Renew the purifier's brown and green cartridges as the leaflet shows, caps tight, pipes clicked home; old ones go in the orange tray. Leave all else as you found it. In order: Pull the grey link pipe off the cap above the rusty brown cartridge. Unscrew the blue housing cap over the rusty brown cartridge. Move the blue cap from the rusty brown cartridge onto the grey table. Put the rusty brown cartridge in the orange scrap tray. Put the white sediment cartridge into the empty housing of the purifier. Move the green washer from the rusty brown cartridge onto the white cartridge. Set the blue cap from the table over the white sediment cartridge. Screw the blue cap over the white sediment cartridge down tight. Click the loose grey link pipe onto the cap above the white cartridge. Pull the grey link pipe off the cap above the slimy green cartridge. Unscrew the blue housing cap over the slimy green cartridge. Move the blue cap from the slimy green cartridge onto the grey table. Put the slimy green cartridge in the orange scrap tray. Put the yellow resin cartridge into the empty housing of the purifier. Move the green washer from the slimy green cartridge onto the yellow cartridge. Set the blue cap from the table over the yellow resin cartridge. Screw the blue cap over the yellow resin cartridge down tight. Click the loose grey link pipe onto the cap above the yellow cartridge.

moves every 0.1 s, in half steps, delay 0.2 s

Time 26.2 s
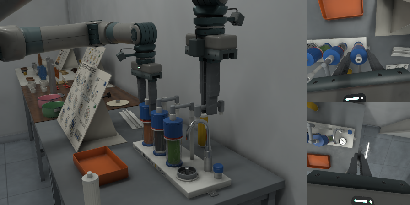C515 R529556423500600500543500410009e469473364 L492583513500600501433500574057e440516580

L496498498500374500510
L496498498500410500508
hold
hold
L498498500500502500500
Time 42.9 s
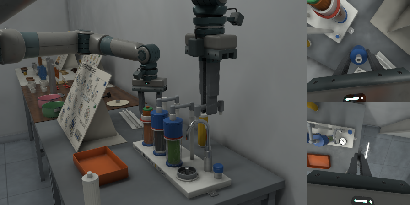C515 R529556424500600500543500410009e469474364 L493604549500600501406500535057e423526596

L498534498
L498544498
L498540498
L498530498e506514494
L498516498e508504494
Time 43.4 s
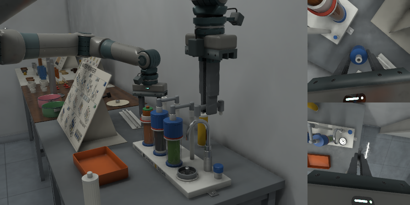C515 R529556424500600500543500410009e469474364 L493611549500600500406500535057e423529595

L498506498
hold
hold
L498498500500500500513
hold
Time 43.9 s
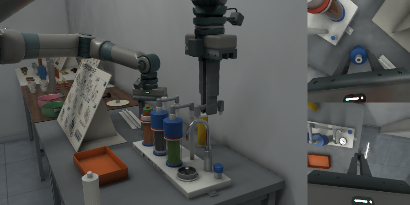C515 R529556423500600500543500410009e469473364 L493613549500600500406500535057e423530595

hold
L498498498
L498496498
L498488498
L500478498
L500458498
L500438498
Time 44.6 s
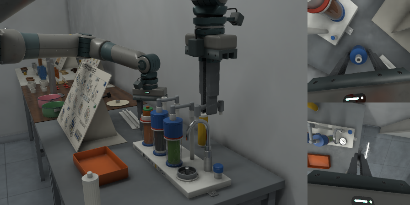C515 R529556424500600500543500410009e469473364 L493612549500600500406500535070e423529595

L498424498
L498416498
L497410488500502500500
Re504506504 L496402476500506500495e513454491
L497396454500512500500
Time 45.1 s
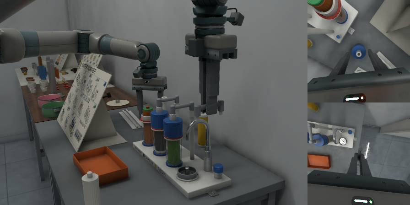C515 R529556424500600500543500410009e469473364 L493599549500600500406500535070e422523596

L494394436500516502497
L493396420500518502500
L494400410500518502496
L494404404500520500500
L492410402500520500494e551450447
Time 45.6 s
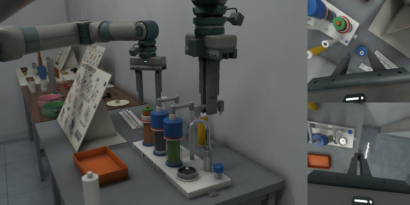C515 R529556423500600500543500410009e469473364 L493577538500600500410500544058e428513591

L492426406500524500500e549458447
L493446414500524500500e545468449
L493478428500522500500e537486458
L494510444500516500500
L496540464
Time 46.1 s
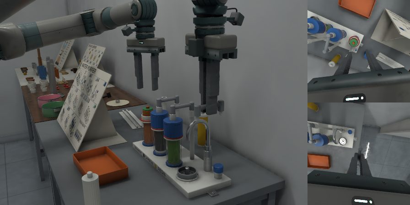C515 R529556423500600500543500410009e469473364 L492562519500600500418500558052e437505582

L497562480
L497572490498502500500
L498572496
L498566498
L498556500
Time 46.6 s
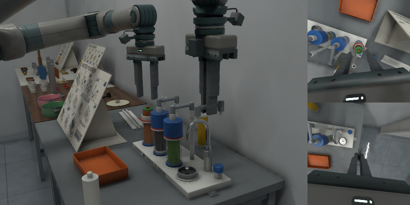C515 R529556423500600500543500410009e469474364 L491572512500600500422500562052e440511580

L498542500
L498528500
L498514500
L498506500
hold
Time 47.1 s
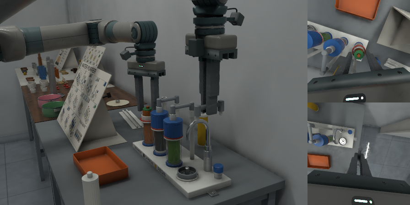C515 R529556423500600500543500410009e469473364 L491582512500600499422500562052e440516580

L498500498500500500492
L498498498
L498498498500500500492
L498498500500500500492
L498498500500500500492
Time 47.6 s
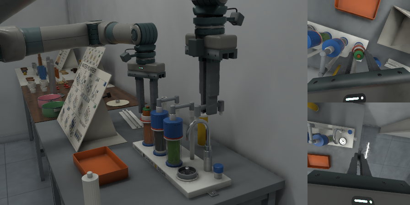C515 R529556423500600500543500410009e469474364 L491583512500600499422500562039e440516580

hold
hold
L498498500502500500492
hold
hold
L498492500
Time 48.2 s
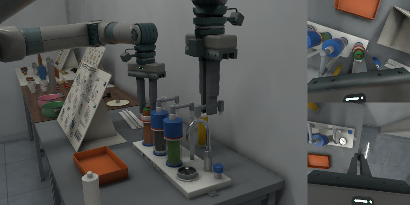C515 R529556423500600500543500410009e469474364 L491583512500600500422500563036e440516580

L498484500
L498468498
L498454498e500472498
L498430498
L498412498
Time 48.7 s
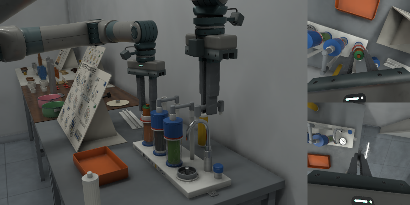C515 R529556423500600500543500410009e469473364 L491579512500600500422500562036e440514580

L498396500
L498390500
L494394496
L488406493500502500500
L473434482500514500500
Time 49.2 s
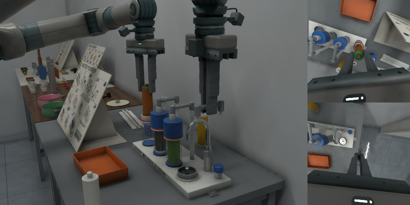C515 R529556423500600500543500410009e469473364 L491559512500600500422500563036e439503579

L454464471500526500500e498478496
L431494456500536500500
L412518445500538500500
L400534438500540500500
L396544434498540502500
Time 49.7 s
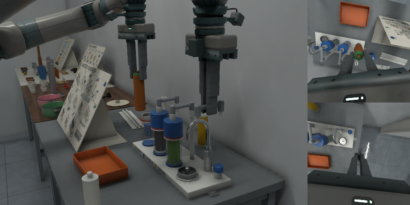C515 R529556423500600500543500410009e469474364 L481552506500600500434500575036e439499578

L394550435498540502500
L394554435498540502500
L396558436500540502500
L400562438500542502500
L415564447500538502500
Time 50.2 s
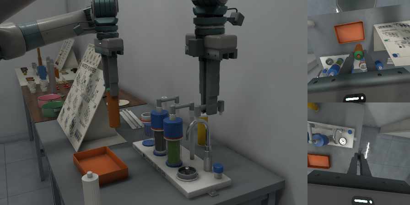C515 R529556423500600500543500410009e469474364 L460563492500600500459500591036e443503575

L433562460498532502500
L458550475498522502500
L477538487
L490520495
L494508498
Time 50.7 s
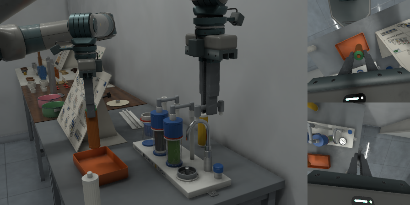C515 R529556423500600500543500410009e469474364 L447575484499600500479500598036e448511569

hold
hold
hold
L498506500
L500516500500500498500
L498534500e500518502
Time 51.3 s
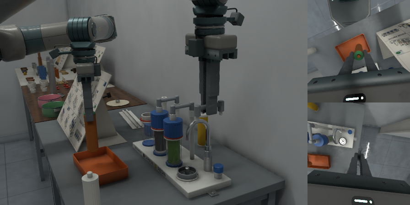C515 R529556423500600500543500410009e469474364 L447576484499600500479500598036e448512568

L498546500e502530498
L498550500502500498500e504532498
L498544500
L498534500
L498522500
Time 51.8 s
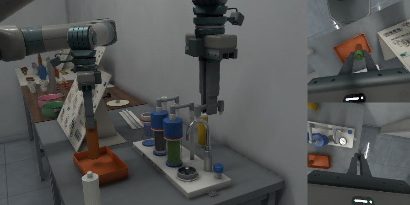C515 R529556423500600500543500410009e469473364 L447584484500600500479500598036e449517568

L498512500
hold
hold
hold
L498500500500500500516
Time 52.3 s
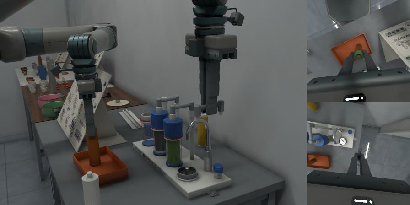C515 R529556423500600500543500410009e469473364 L447588484501600501479500598036e449519568

hold
hold
hold
L498494498
L498484498
L498466498
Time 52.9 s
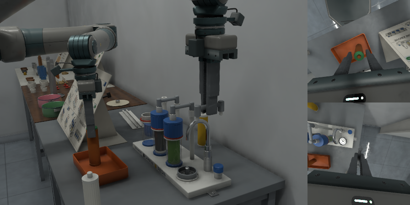C515 R529556423500600500543500410009e469473364 L447589484500600501479500598052e449519568

L498446500
L498430494
L501424484
L505430460
L512442429
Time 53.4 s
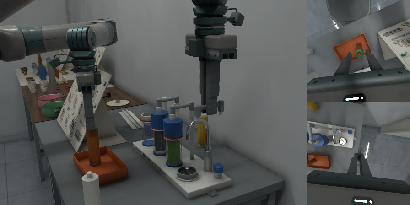C515 R529556423500600500543500410009e469473364 L447579484501600500479500598052e449511567

L516458401500500500503
L520474378
L522484368
L522490364
L522492364
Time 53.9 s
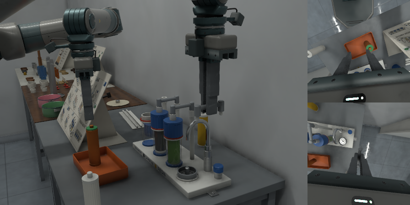C515 R529556423500600500543500410009e469473364 L451570466500600501479499598055e459504546

L522494364
L522496364498500498503
L524496364
L524498366
L524502368
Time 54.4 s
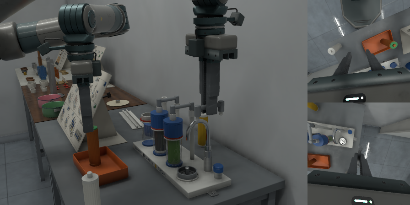C515 R529556423500600500543500410009e469473364 L456568437500600501479499598058e465503517

L521512380
L518524399e494516404
L511532427498500498503e494516432
L507532457e498522462
L503524482e499516484
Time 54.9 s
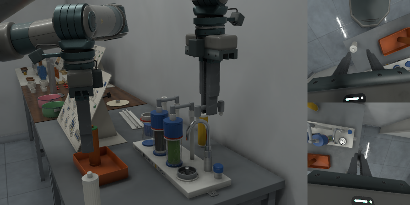C515 R529556423500600500543501410009e469473364 L460571411500600501479499598058e464505494

Le502514496
hold
L498500500
hold
hold
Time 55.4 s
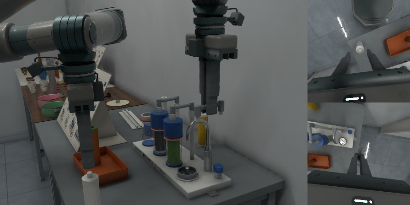C515 R529556423500600500543500410009e469473364 L461575408500600500479500598061e464507492

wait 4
L498498504
hold
hold
hold
L496506504500500500496
L496516506500500500491
